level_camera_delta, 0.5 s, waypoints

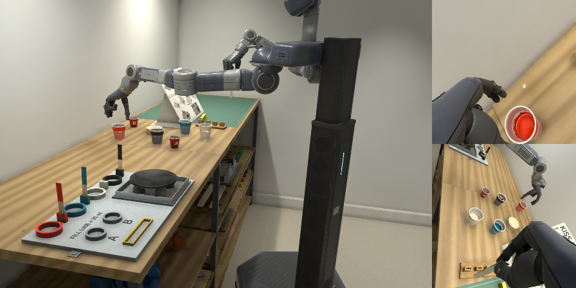R 93 273 2083, -4 100 -4, -75 -6 -66, 0, tips 15 39 124, 17 52 126, 6 44 68, -10 41 61, -22 40 55. L -429 429 1798, 0 100 0, 91 0 -41, 84, tips 15 3 125, 24 -96 126, 6 -96 125, -10 -40 66, -21 -39 60. Base. Camera 538, 1 29 96, 100 -4 0

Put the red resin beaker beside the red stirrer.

R500500500t501506498i501495498m500500500r500500500l500500500 L500543502499500500487t500495499i500509500m500510500r500500501l501500500 B500500500
